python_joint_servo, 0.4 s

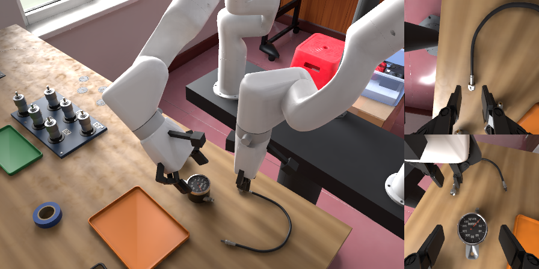R joints 50 27 -39 110 62 74 -132, 510 -53 71, -25 62 -74, 93 37 0, 89. L joints 28 7 12 128 -2 45 150, 416 38 61, 0 0 -100, 94 33 0, 35. Camera 881 355 730, -51 -52 -69, -71 70 0
right.servo_j([0.877, 0.472, -0.684, 1.917, 1.084, 1.288, -2.299])
right.gripper.move(0.089)
left.servo_j([0.488, 0.116, 0.201, 2.233, -0.031, 0.792, 2.618])
left.gripper.move(0.035)

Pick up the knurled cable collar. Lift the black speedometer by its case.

right.servo_j([0.870, 0.527, -0.639, 1.927, 1.139, 1.240, -2.339])
left.servo_j([0.492, 0.182, 0.195, 2.258, -0.053, 0.700, 2.633])
